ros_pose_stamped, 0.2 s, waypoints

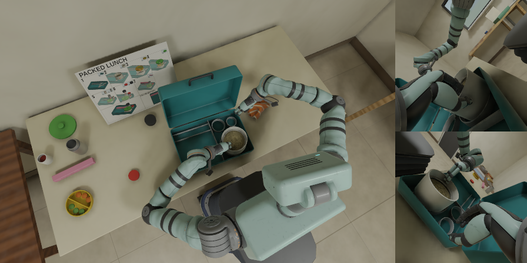R 483 -150 887, 0 0 -100, 0 100 0, 24, tips 13 21 105, 17 57 106, 3 58 105. L 364 -1 854, 6 -46 -89, -6 89 -46, 5, tips 16 -28 105, 18 -47 105, 6 -46 105. Base. Camera 227 273 1823, 27 -18 -95, -44 -89 5
right_pose: {position: {x: 0.4830, y: -0.1502, z: 0.8875}, orientation: {x: -0.001, y: 1.000, z: 0.000, w: 0.000}}
right_gripper: {position: 0.0238}
right_thumb: {thumb_x: 0.0130, thumb_y: 0.0211, thumb_z: 0.1045}
right_index: {index_x: 0.0174, index_y: 0.0574, index_z: 0.1055}
right_middle: {middle_x: 0.0033, middle_y: 0.0577, middle_z: 0.1054}
left_pose: {position: {x: 0.3636, y: -0.0012, z: 0.8535}, orientation: {x: -0.035, y: 0.971, z: -0.235, w: 0.025}}
left_gripper: {position: 0.0054}
left_thumb: {thumb_x: 0.0163, thumb_y: -0.0285, thumb_z: 0.1047}
left_index: {index_x: 0.0182, index_y: -0.0474, index_z: 0.1048}
left_middle: {middle_x: 0.0060, middle_y: -0.0456, middle_z: 0.1046}
base: {forward: 0.0000, left: 0.0000, turn_left: 0.000}

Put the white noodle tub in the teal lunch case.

right_pose: {position: {x: 0.4830, y: -0.1502, z: 0.8875}, orientation: {x: 0.000, y: 1.000, z: 0.000, w: 0.000}}
right_gripper: {position: 0.0244}
right_thumb: {thumb_x: 0.0131, thumb_y: 0.0210, thumb_z: 0.1046}
right_index: {index_x: 0.0174, index_y: 0.0575, index_z: 0.1056}
right_middle: {middle_x: 0.0033, middle_y: 0.0576, middle_z: 0.1054}
left_pose: {position: {x: 0.3640, y: -0.0020, z: 0.8631}, orientation: {x: -0.035, y: 0.971, z: -0.236, w: 0.025}}
left_gripper: {position: 0.0197}
left_thumb: {thumb_x: 0.0133, thumb_y: -0.0215, thumb_z: 0.1037}
left_index: {index_x: 0.0182, index_y: -0.0547, index_z: 0.1048}
left_middle: {middle_x: 0.0050, middle_y: -0.0556, middle_z: 0.1046}
